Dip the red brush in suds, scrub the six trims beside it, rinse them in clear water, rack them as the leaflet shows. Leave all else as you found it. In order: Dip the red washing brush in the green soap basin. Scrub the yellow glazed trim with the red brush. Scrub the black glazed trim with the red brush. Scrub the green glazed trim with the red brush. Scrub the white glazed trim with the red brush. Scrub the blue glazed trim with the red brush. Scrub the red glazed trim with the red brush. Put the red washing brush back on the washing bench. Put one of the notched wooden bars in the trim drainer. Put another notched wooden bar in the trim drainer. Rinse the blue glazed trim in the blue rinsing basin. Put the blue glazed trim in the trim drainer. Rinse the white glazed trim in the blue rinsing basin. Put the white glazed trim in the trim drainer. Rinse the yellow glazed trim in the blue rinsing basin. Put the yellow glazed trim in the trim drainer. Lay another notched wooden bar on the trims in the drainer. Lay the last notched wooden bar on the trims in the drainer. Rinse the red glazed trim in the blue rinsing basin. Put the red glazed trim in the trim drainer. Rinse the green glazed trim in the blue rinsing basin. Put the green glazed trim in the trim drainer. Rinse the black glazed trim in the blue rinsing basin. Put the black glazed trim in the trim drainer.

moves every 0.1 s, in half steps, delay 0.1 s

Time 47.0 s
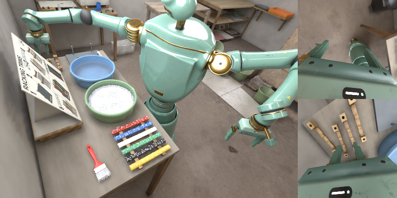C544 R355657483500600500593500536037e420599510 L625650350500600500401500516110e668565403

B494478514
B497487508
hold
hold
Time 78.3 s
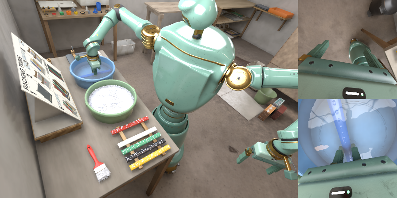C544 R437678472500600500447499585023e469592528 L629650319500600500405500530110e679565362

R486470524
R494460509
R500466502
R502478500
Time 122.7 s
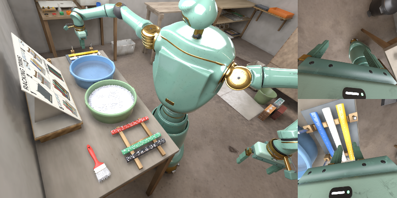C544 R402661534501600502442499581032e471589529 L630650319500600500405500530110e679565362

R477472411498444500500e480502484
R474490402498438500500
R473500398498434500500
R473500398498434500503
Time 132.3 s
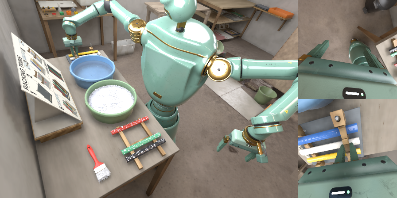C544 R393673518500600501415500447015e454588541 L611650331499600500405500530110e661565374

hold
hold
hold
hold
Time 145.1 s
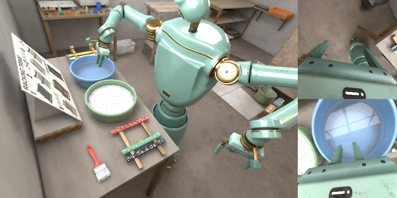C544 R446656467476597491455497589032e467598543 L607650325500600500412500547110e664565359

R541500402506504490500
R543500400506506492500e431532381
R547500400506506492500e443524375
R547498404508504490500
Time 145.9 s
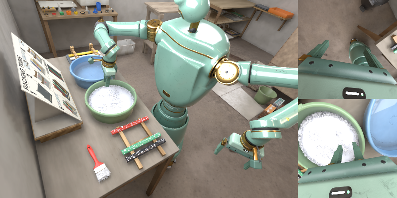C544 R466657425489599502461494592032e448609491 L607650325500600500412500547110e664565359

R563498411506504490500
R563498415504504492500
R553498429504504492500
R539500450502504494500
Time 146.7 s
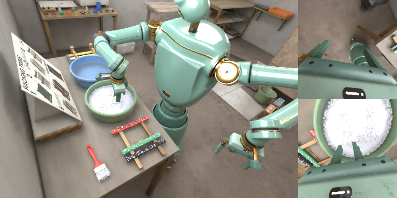C544 R481657403497600507464493593032e453610464 L607650325500600500412500547110e664565359

B500500501
B504503508
B510508521
B515512534
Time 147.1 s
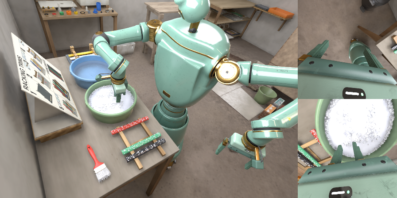C544 R483657396497600506461493592032e452610458 L612650323500600500410500543110e667565359

B518515542
B519516545
B518514540
B513510530
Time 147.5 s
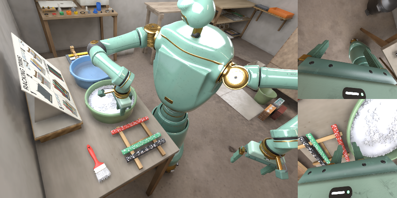C544 R491657374496600506450493586032e452610432 L628650317499600500405499532110e677565360

B507505516
hold
hold
hold
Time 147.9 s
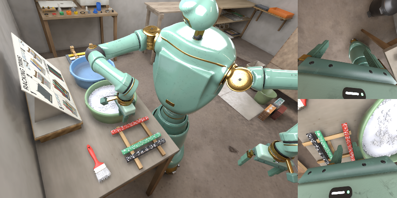C544 R492657371496600506448493585032e453610426 L630650317500600500405500530110e680565361

hold
hold
hold
hold
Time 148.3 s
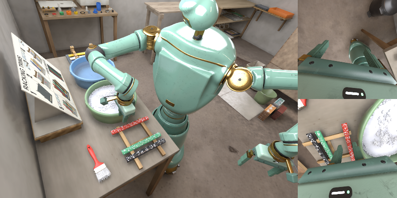C544 R492657371496600506448493585032e453610426 L630650317500600500405500530110e680565361

hold
hold
R512520510
R527542521
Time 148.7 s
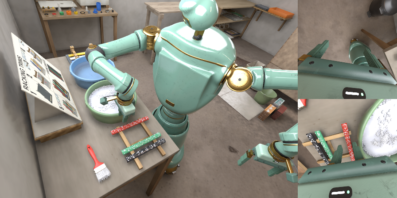C544 R493658372496600506448493585032e453612427 L630650317500600500405500530110e680565361

R540562529
R545572532e507538505
R538574529500498498500
R525568521e507530507
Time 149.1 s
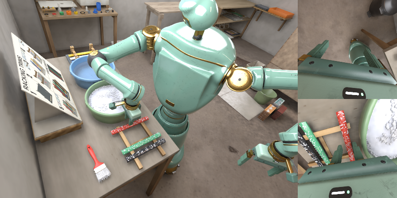C544 R501673378496600506448493585032e455620428 L630650317500600500405500530110e680565361

R512556512e505520505
R503544507e503514505
R500526502
hold
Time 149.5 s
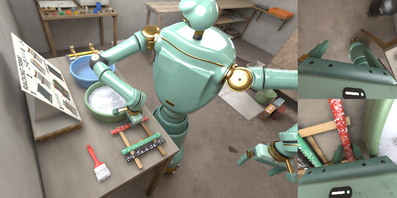C544 R502683380497600506447493585032e455624429 L630650317500600500405500530110e680565361

hold
R500498500500500500468
hold
hold
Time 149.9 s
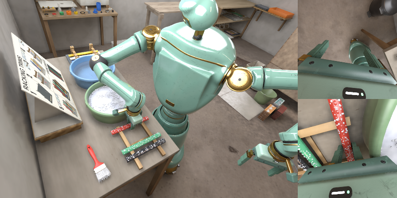C544 R502683380497600506447493585023e455624429 L630650317500600500405500530110e680565361

hold
hold
hold
hold
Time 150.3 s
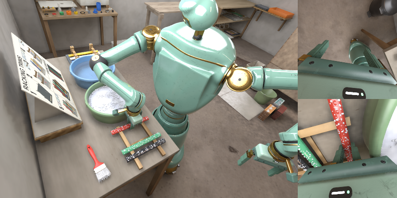C544 R502683380497600506447493585023e455624429 L630650317500600500405500530110e680565361

hold
R502498500
hold
hold
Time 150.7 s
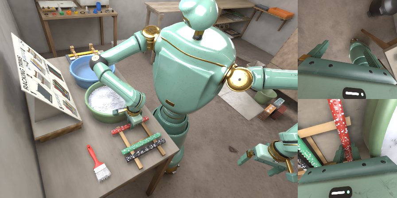C544 R502683379497600506447493585023e456624429 L630650317500600500405500530110e680565361

hold
R500472500
R502444500
R502422498
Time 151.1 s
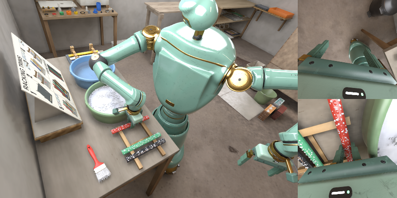C544 R503675379497600506447493585023e455620428 L630650317500600500405500530110e680565361

R500410502
R483408513
R463422528500500500500
R438452544
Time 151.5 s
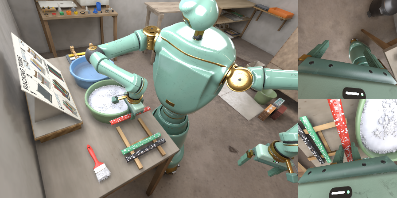C544 R499659382497600505447494585023e451609430 L630650317499600500405499530110e680565361

R421482557500500500500
R415498567
R419500569500500500500
R422500574498500500500
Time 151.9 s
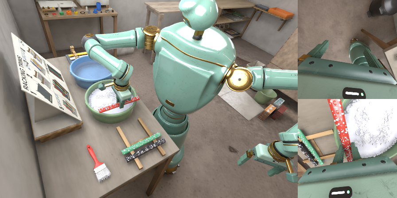C544 R482656395497600504447495585023e443606452 L630650317499600500405499530110e680565361

R426500577
R429500581
R433500584500500500500
R437500585498500498500
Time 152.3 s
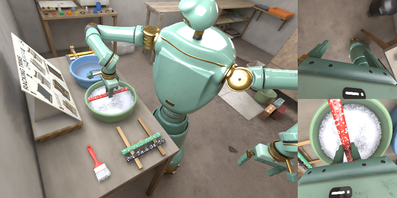C544 R467657412498600503447496585023e442603478 L630650317499600500405499530110e680565361

R438500587
R442500589
R444500590500502500500
R448500590
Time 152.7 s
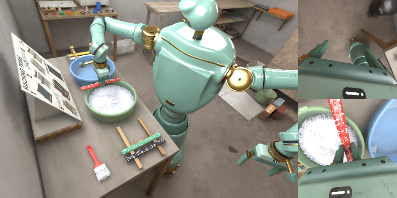C544 R454657432499600502447498585023e450599502 L630650317499600500405499530110e680565361

R450500593498500500500
R453498595
R457498596498500500500
R461500597
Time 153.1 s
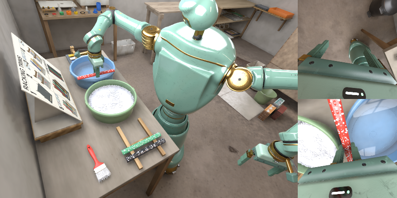C544 R444657452499600500447499585023e464593520 L630650317499600500405499530110e680565361

R465500596e563484556
R474498579500500500500
R480498557
R490500533
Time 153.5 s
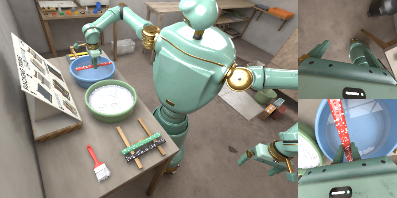C544 R438657470500600500447500585023e475590530 L630650317499600500405500530110e680565361

hold
R500500500500500500500
hold
R500498500
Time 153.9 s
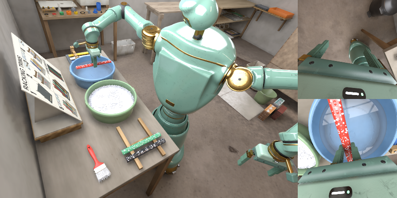C544 R438657470500600500447500585023e476590530 L630650317500600500405500530110e680565361

hold
hold
hold
R500526500
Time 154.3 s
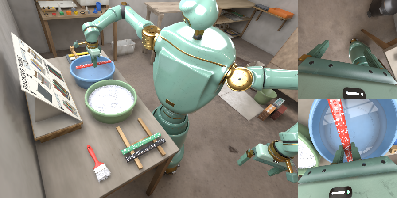C544 R438657470500600500447500585023e476589530 L630650317500600500405500530110e680565361

R498554500
R498574500
R498582502e484518489
R489568514
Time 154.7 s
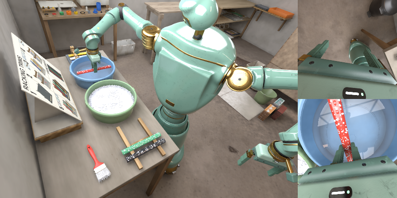C544 R438671470500600500447500585023e473592528 L630650317500600500405500530110e680565361

R478546531
R476522543
R479508539
R497500508
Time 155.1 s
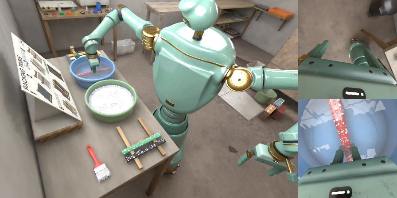C544 R433678478500600500447500585023e474592529 L630650317500600500405500530110e680565361

R517498474
R525498460
R522500465
R503500496
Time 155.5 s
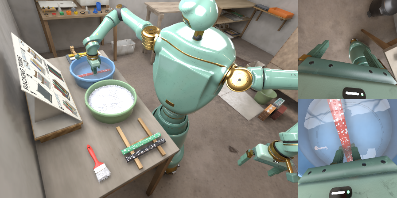C544 R437678471500600500447500585023e471592527 L630650317500600500405500530110e680565361

R483500526e509502508
R475498540e516502513
R477498539
R486500524
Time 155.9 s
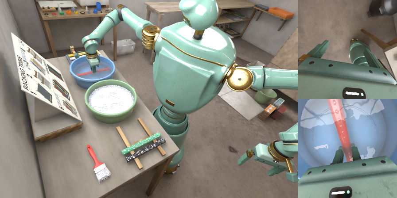C544 R433678478500600500447500585023e474592529 L630650317500600500405500530110e680565361

hold
hold
hold
R513500482
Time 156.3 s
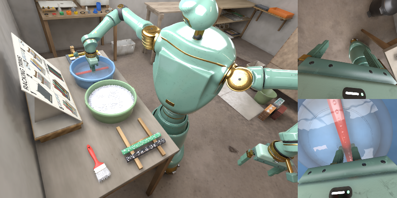C544 R432678479500600500447500585023e474592529 L630650317500600500405500530110e680565361

R525500464
R528498458
R522496465
R503492494
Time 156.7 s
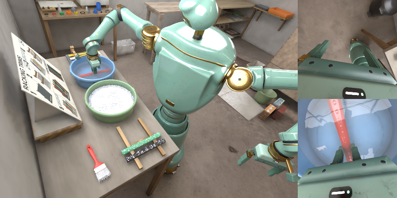C544 R437678471500600500447500585023e471593527 L630650317500600500405500530110e680565361

R486484522
R488470524
R496460510
R500466502e511500508
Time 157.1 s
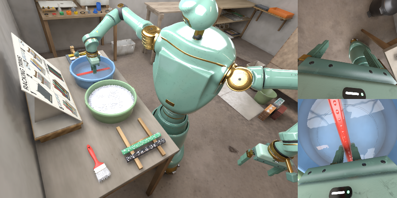C544 R435672475500600500447500585023e474591529 L630650317500600500405500530110e680565361

R500480500
R500486500
R500486500
R500484500
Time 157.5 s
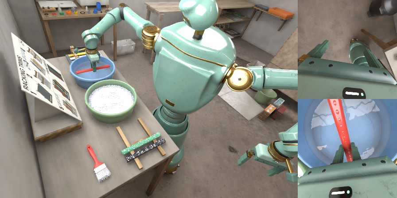C544 R435668475500600500447500585023e475591530 L630650317500600500405500530110e680565361

R500484500
R500484502
R500486502
R500486500
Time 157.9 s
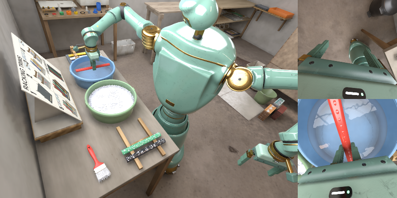C544 R435665475500600500447500585023e476590530 L630650317500600500405500530110e680565361

R500484500
R500484500
R502486500
R502486500
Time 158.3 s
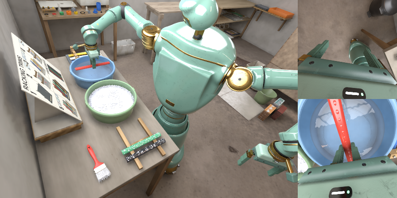C544 R435662475500600500447500585023e477589531 L630650317500600500405500530110e680565361

R500484500
R500482502
R497482508
R481484527
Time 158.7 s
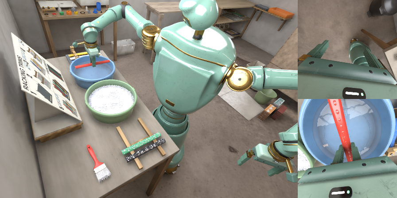C544 R435658475500600500447500585023e478588531 L630650317500600500405500530110e680565361

R465488551
R451496571e515498509
R443500582e511502506
R440502587e506500503
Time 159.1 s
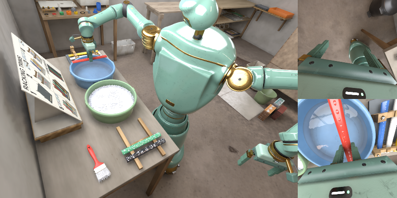C544 R424657491500600499447501585023e480588533 L630650317500600500405500530110e680565361

R440500587e496498497
R440500587e491500494
R443502586
R451502571
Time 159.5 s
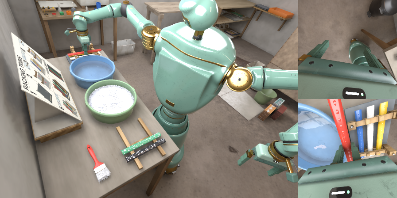C544 R413657508501600499447501585023e479588532 L630650317499600500405499530110e680565361

R465500551
R481500527
hold
hold
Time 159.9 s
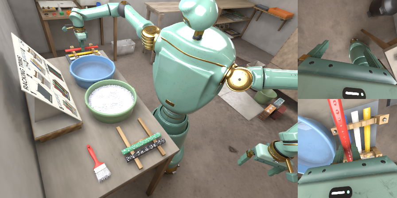C544 R408658515500600500447500585023e477588530 L630650317500600500405500530110e680565361

hold
hold
hold
hold
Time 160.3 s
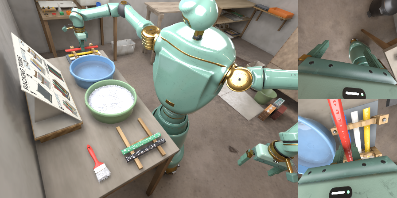C544 R408658515500600500447500585023e477588530 L630650317500600500405500530110e680565361

hold
hold
hold
R500500500
